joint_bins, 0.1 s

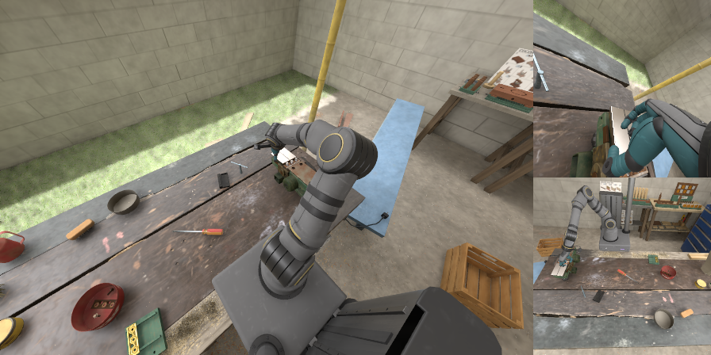R joints 86 37 61 109 -73 38 60, 435 -289 974, -11 2 -99, 71 -70 -9, 20, tips 14 14 92, 15 56 92, 5 36 62. Torso joints 594. Base. Head -38 52. Camera -2 111 1560, 49 -39 -78, -62 -78 0

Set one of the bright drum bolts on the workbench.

135 131 131 128 130 128 118 39 129 130 128 128 128 128 128 128 128 128 128 128 128 128 128
